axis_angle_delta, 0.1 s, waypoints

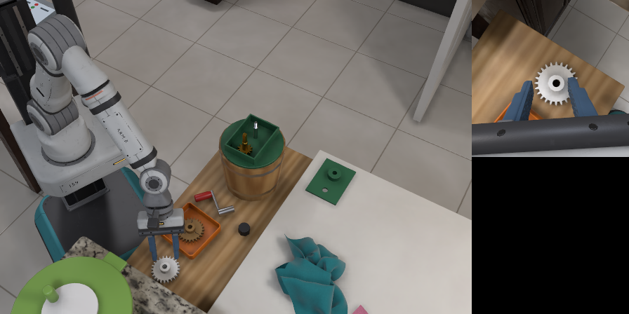R 579 66 77, 41 -23 -88, -48 -88 1, 44. Camera 1208 -97 1306, -51 31 -80, 55 84 -2

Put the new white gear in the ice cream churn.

position: 0.8 -1.3 -0.2; rotation: -0.51 -0.22 -0.83 0.9
